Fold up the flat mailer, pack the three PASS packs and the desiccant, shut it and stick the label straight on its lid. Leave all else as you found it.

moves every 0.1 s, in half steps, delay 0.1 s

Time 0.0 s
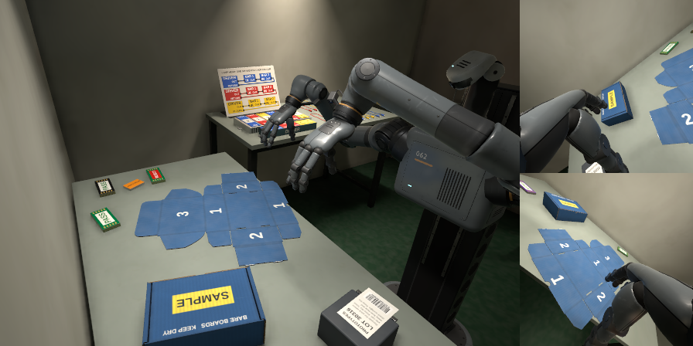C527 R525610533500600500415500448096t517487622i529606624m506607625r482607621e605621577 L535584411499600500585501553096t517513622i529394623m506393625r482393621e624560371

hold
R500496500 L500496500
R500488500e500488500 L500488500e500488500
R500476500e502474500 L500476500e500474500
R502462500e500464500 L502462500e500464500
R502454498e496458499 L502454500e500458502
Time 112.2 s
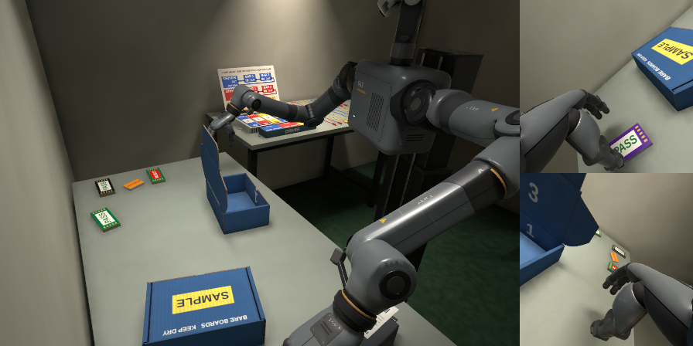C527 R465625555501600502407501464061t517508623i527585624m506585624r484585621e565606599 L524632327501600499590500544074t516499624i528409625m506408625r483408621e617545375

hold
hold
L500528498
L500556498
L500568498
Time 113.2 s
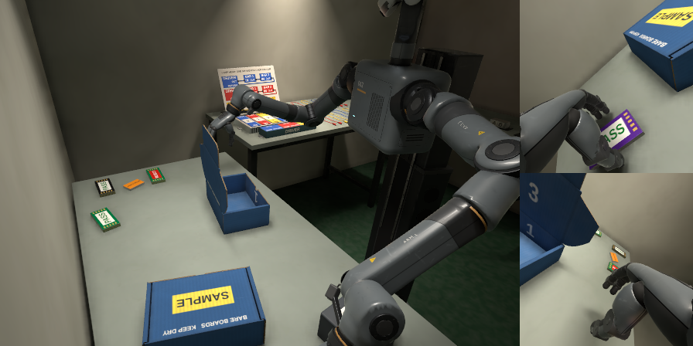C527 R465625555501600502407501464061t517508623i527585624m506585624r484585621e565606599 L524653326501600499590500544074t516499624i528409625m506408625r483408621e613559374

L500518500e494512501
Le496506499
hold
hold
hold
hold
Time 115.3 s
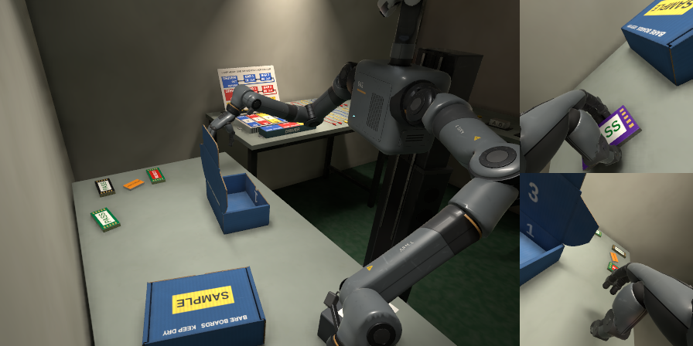C527 R465625555501600502407501464061t517508623i527585624m506585624r484585621e565606599 L524656325501600498590500544051t517489624i526422625m506422625r485423621e612562375

Lt501484499i499511499m500508499r500503499
Lt500484498
hold
Li499509498m500506498r500502500
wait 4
L500482500
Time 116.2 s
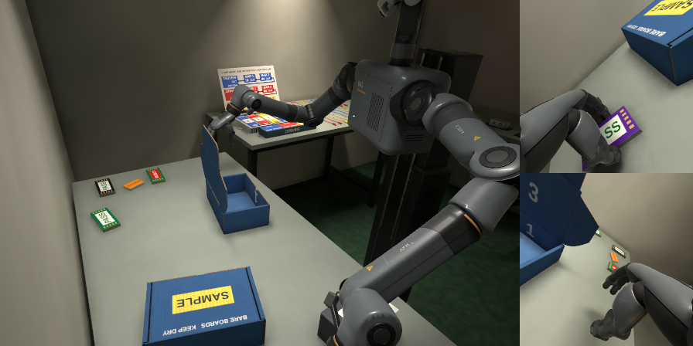C527 R465625555501600502407501464061t517508623i527585624m506585624r484585621e565606599 L524656325501600498590500544050t516490624i526424624m506424624r485423621e612562375

L500454500
L500424500
L502402502t502482498m500505499
L500394510
L500398526
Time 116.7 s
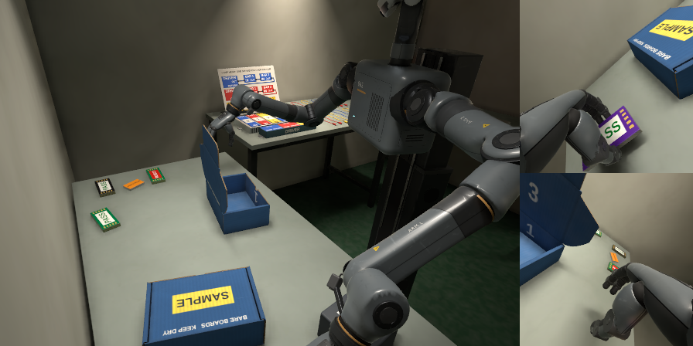C527 R465625555501600502407501464061t517508623i527585624m506585624r484585621e565606599 L524642325501600498590500544050t516490624i526424624m506423625r485423621e615552374

L498422552
L497460583
L495486603
L494498609502502500500
L494500609
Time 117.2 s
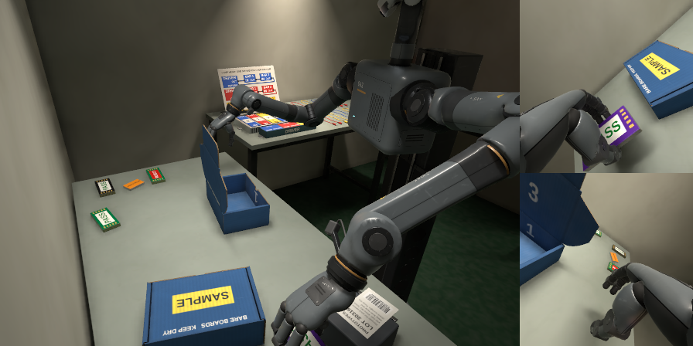C527 R465625555501600502407501464061t517508623i527585624m506585624r484585621e565606599 L523625342501600498590500544050t517490624i526423624m506423625r485423621e621536377

L494502609502502500500
L495502607
L495502607500502500500
L494502609
L494502609502502498500
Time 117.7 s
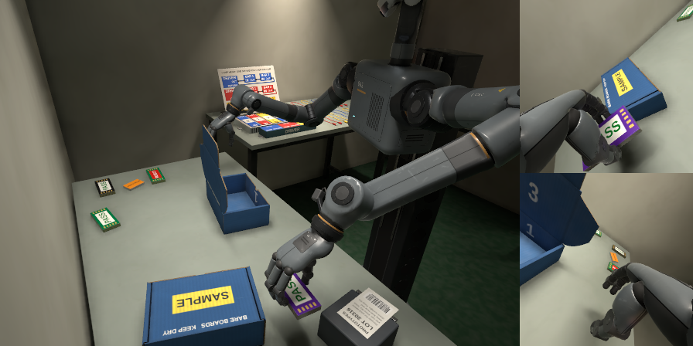C527 R465625555501600502407501464061t517508623i527585624m506585624r484585621e565606599 L521626372501600498591500542050t517490624i526423624m506423625r485423621e622533378

L495502607502504498500
L494502609
L495502607e473558490
L494502609500502500500
R500500500 L490502610500504500500
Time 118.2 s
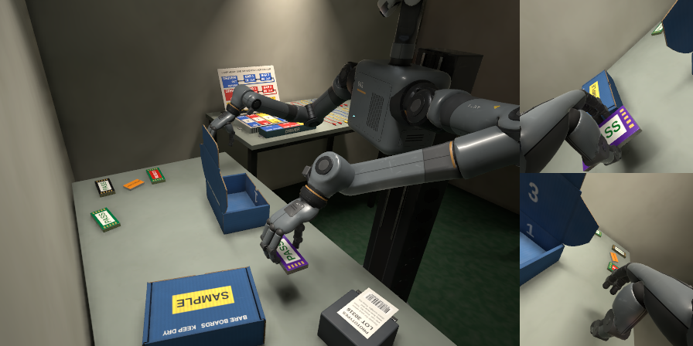C527 R465625555501600502407501464061t517508623i527585624m506585624r484585621e565606599 L519626401501600498591500541050t517490624i526423624m506423625r485423621e618545375

L488502610
L479502606500502498500
L469502604500502498500
L463502601500504500500e411580536
L459500601e407566546
